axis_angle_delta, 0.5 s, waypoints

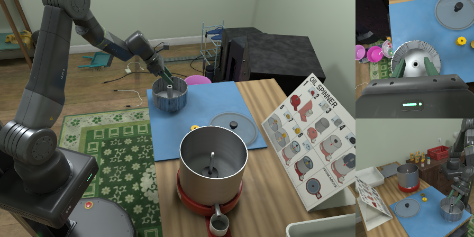R 301 585 972, 51 21 -83, 39 -92 1, 50. Base. Camera 649 -356 1688, -22 68 -70, 95 31 -1

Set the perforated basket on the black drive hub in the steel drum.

position: 0.2 -0.1 -6.2
base: 0.0 0.0 0.0
